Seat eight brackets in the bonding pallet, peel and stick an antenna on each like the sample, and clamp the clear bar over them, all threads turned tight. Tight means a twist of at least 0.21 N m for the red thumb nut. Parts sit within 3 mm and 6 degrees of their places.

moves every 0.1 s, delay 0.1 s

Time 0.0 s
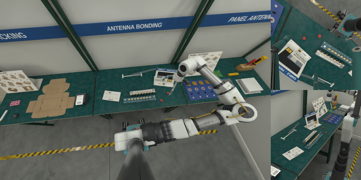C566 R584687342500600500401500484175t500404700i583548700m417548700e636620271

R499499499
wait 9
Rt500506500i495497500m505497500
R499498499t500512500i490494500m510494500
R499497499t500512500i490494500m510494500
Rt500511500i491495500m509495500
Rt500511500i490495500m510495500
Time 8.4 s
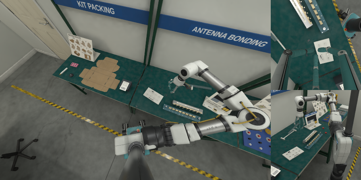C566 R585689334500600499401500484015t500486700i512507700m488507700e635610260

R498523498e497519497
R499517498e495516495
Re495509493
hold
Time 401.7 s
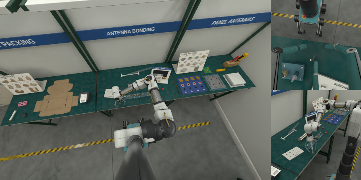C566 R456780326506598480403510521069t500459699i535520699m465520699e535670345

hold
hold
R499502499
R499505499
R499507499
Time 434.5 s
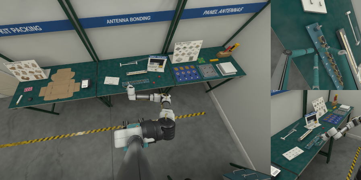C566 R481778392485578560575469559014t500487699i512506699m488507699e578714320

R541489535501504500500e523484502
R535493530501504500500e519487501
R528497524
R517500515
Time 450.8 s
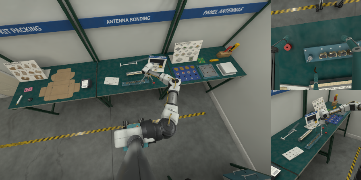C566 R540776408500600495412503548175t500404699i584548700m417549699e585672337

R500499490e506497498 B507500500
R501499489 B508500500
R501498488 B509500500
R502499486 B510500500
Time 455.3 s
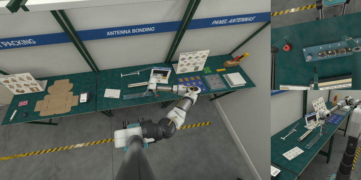C566 R545776360500600495416503555175t500404699i584548700m417549699e617668317

R472493508501533500500
R473494510501533500500
R474495513502533500500e484505513
R475497515502533499500e483504514
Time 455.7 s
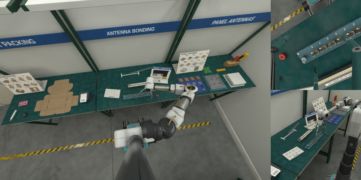C566 R537774362499600496440502580175t500404699i584548700m417549699e612670321

R476498518501534499500
R478499520501534499500
R480500522501534499500
R482500523501533499500
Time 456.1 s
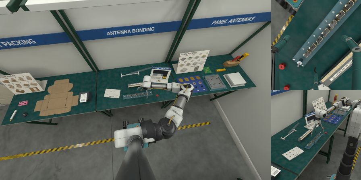C566 R530773367499600498472501596175t500404699i584548700m417549699e606672325

R484500524501533499500
R485500525501533499500
R488500526501533499500e481505511
R490499526501532499500e482503510
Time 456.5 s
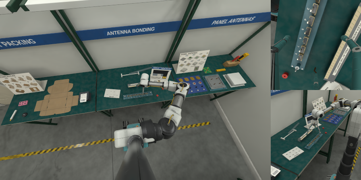C566 R525773375499600499508501600175t500404699i584548700m417549699e600674329

R493499519501523499500
R496499511
R498499503501505500500
hold
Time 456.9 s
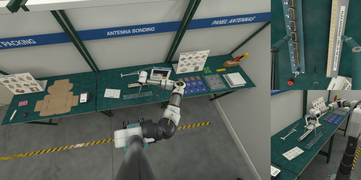C566 R522774382500600500535500594175t500404699i584548700m417549699e595675332

hold
hold
Rt500503500i498499500m502498500
Rt500508500i493496500m507495500
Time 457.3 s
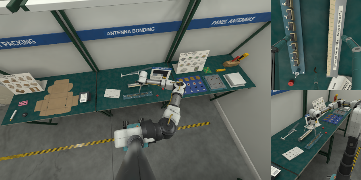C566 R522774382500600500537500593175t500404699i584548700m417549699e595675332

Rt500512500i490494500m510494500
Rt500512500i490494500m510494500
Rt500511500i490494500m510494500
Rt500511500i490495500m510494500
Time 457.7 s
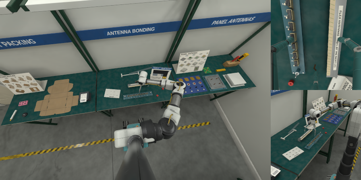C566 R522774382500600500537500593154t500417700i573542700m428542700e595675332

Rt500511500i490495500m510494500
Rt500511500i490494500m510494500
Rt500511500i491494500m510494500
Rt500511500i491494500m510494500
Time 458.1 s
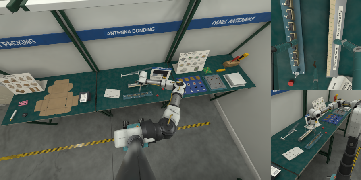C566 R522774382500600500536500593125t500431700i560535700m441534700e595675332

Rt500511500i490494500m510494500
Rt500512500i490494500m510494500
Rt500512500i490494500m510494500
Rt500512500i490494500m510494500
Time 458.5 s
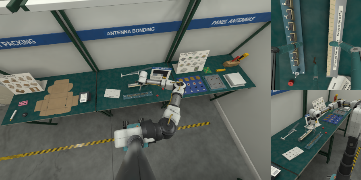C566 R522774382500600500536500593095t500446700i547527700m454526700e595675332

Rt500512500i490494500m511494500
Rt500512500i489494500m511494500
Rt500512500i489494500m511494500
Rt500512500i489494500m511494500
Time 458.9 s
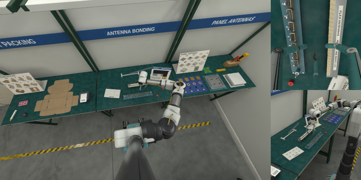C566 R522774382500600500536500593064t500463700i535520700m467519700e595675332

Rt500513500i489494500m511494500
Rt500513500i489494500m511494500
Rt500511500i489494500m511494500
Rt500506500i495497500m505497500
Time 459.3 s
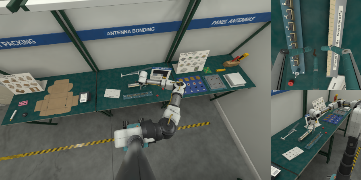C566 R522774382500600500536500593031t500480700i520512700m481511700e595675332

Rt500503500i495497500m504498500
Rt500505498i494497498m505497498
Rt500501500i498498500m501499500
Rt500499500
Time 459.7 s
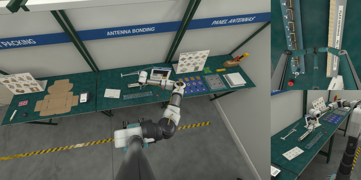C566 R522774382500600500536500593014t500487699i512507699m488507699e595675332

hold
hold
hold
R499490499
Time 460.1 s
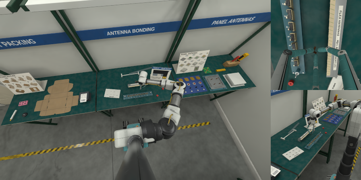C566 R522774382500600500536500593015t500486699i512507700m488507700e595675332

R499481499
R499474499
R499473499
R499480499
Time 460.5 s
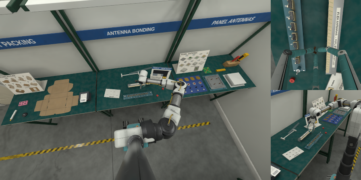C566 R522769382500600500536500593015t500486699i512507700m488507700e596674332

hold
hold
hold
hold
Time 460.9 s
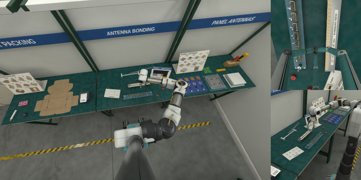C566 R522765382500600500536500593015t500486699i512507700m488507700e597672332

Rt500497500i502502500m498502500
Rt500492500i507505500m493504500
Rt500487500i511507500m488507500
Rt500484500i514508500m486508500
Rt500483500i515509500m485509500
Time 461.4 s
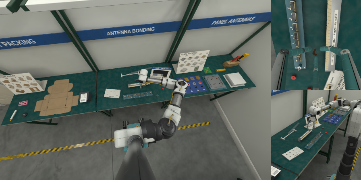C566 R522765382500600500536500593036t500475699i521512700m479512700e597672332

Rt500483500i515509500m485509500
Rt500483500i515509500m485509500
Rt500483500i515509500m485509500
Rt500484500i515509500m485509500
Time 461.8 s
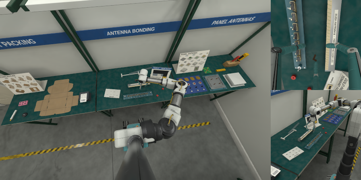C566 R522765382500600500536500593081t500452700i540524700m460524700e597672332

Rt500484500i515508500m485508500
Rt500484500i515508500m485508500
Rt500483500i515508499m485508499
R501499495t500483500i515509499m485509499
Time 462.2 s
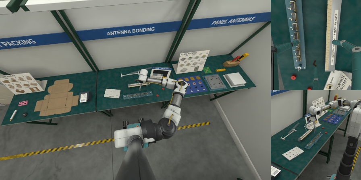C566 R522765382500600500536500593126t500430700i560535700m440535700e597672332

R504498486t500483500i515509500m485509500
R508499476t500484500i515509500m485509500
R511499468t500488500i511506500m489506500
R512499464t500494500e523497485
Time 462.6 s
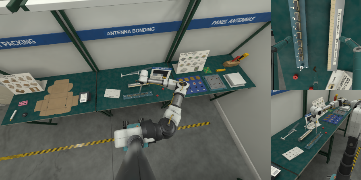C566 R524765378500600500537500593173t500407700i581547700m420547699e599672331

R512499464
R510498469
R506498479
R503499488
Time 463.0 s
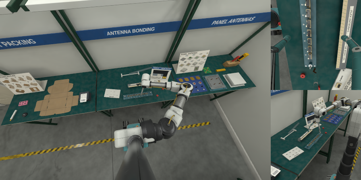C566 R528765368500600501536499593175t500403700i584548700m416548699e606671326

hold
hold
hold
R499502497
R499507495
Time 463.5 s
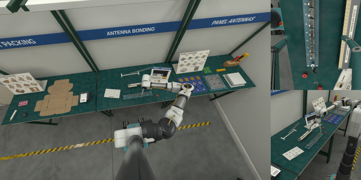C566 R528765366500600500536500593175t500403700i584548700m416548699e607671325

R499510495
R499511495
R499510497
R499509498
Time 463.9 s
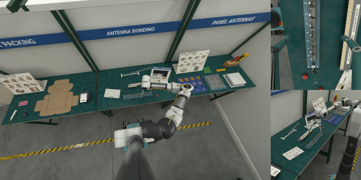C566 R528768365500600500536500593175t500403700i584548700m416548699e607673325

R501505499
R502502499
R503500499
R504499499
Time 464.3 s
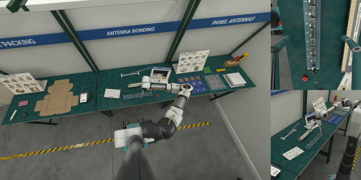C566 R528770365500600500536500593175t500403700i584548700m416548699e607674324

R504499498
R504499498
R503499497
R503499496
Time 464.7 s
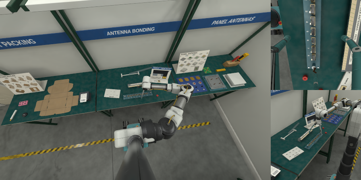C566 R530770365500600500536500593175t500403700i584548700m416548699e608674324

R503499496
R503499495
hold
R501499496
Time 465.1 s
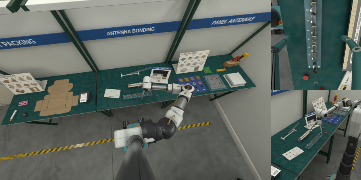C566 R531771364500600500536500593175t500403700i584548700m416548699e609674323

hold
hold
hold
hold
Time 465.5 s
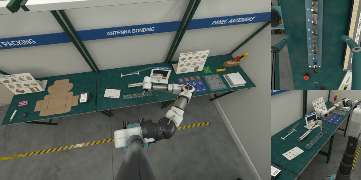C566 R531771364500600500536500593175t500403700i584548700m416548699e610674322

hold
R498498500
R496498502
R494498504
R492499505
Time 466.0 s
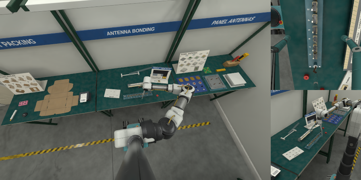C566 R531770364500600500536500593175t500403700i584548700m416548699e609674323

R491500504
R491500502
R492502500
R494504499
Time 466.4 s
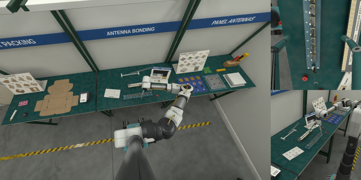C566 R529771365500600500536500593175t500403700i584548700m416548699e607674324

R496506498
R498506498
R500504498
R502502499
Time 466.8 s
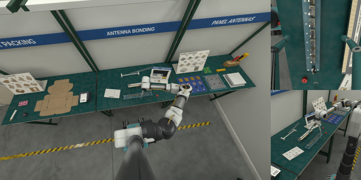C566 R528772365500600500536500593175t500403700i584548700m416548699e606675325

R503500499
R504499499
R504499498
R503499498
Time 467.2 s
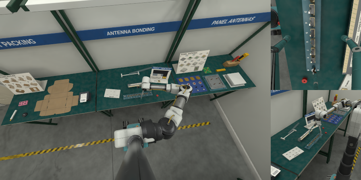C566 R529773365500600500536500593175t500403700i584548700m416548699e607675324

R503499497
R503499497
R503499497
R503499496
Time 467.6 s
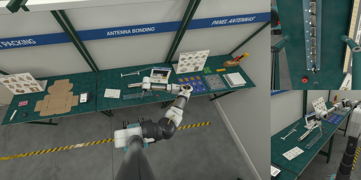C566 R530773365500600500536500593175t500403700i584548700m416548699e608675323

R503499496e504496498
hold
R501498497
hold
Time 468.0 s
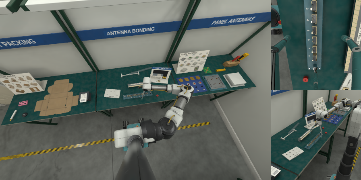C566 R531773364500600500536500593175t500403700i584548700m416548699e609675323

hold
hold
R499499499
hold
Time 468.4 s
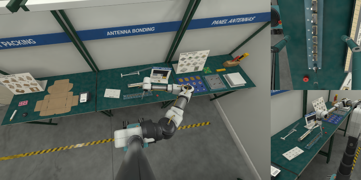C566 R531773364500600500536500593175t500403700i584548700m416548699e609674323

hold
R500499498
R501499497
R501499495
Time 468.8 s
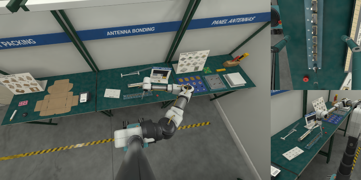C566 R531773364500600500536500593175t500403700i584548700m416548699e609674323

R501499494
R500499494
R499499494
R498499495
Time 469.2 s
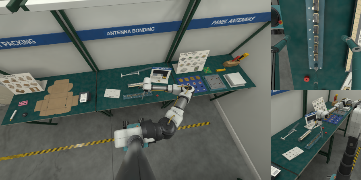C566 R532773363500600500537500593175t500403700i584548700m416548699e610674322

R498499495
R498498495
R497498495
R497498495
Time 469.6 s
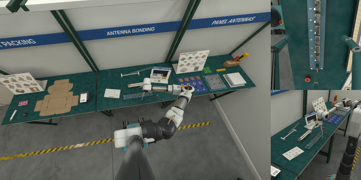C566 R531773361500600500536500593175t500403700i584548700m416548699e610674322

R496499496
R496499496
hold
hold
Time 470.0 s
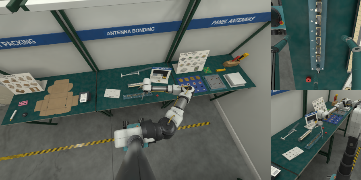C566 R531773360500600500536500593175t500403700i584548700m416548699e610675322

hold
R501498500
R503498501
R505496502
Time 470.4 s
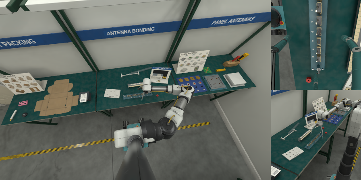C566 R530773360500600500536500593175t500403700i584548700m416548699e610675322

R505493503
R504488502
R502484501
R500480500
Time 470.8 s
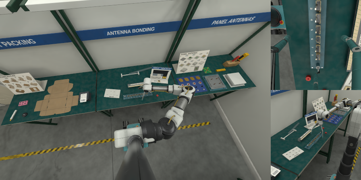C566 R532772361500600500537500593175t500403700i584548700m416548699e611674321

R500479499
R500484499
R500490499
hold
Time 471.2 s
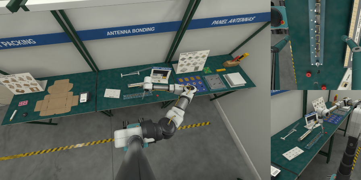C566 R532766361500600500536500593175t500403700i584548700m416548699e612671321

hold
hold
R497494498
R495490498499500501500
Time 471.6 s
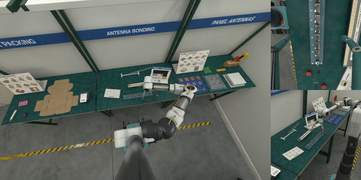C566 R532765361500600500536500593175t500403700i584548700m416548699e612671321

R491488498496503507500
R488490497492507514500
R485494497488510519500
R484498497487510520500t500503500i497499500m503499500e511498490
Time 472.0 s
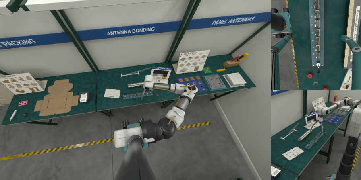C566 R530762360492600496540507591175t500403700i584548700m416548699e613670320

R487500498490508516500t500509500i492496500m508496500e507499493
R491499499t500511500i490494500m510494500e504499496
R495499499t500511500i490494500m510494500
Rt500511500i491494500m510494500
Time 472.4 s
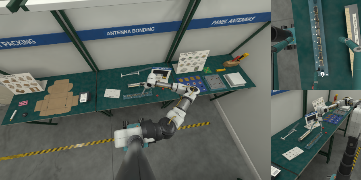C566 R525762359475596487544524586158t500414700i574543700m426543700e615670318

Rt500511500i490494500m510494500
Rt500511500i491495500m510494500
Rt500511500i490495500m510494500
Rt500511500i490495500m510494500
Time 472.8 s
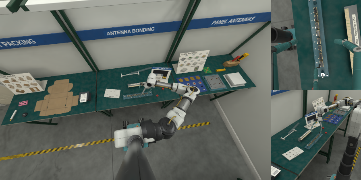C566 R524762360474596486545524586129t500429700i562536700m439535700e615670318

Rt500511500i490494500m510494500
Rt500511500i490494500m510494500
Rt500511500i490494500m510494500
Rt500511500i490494500m510494500
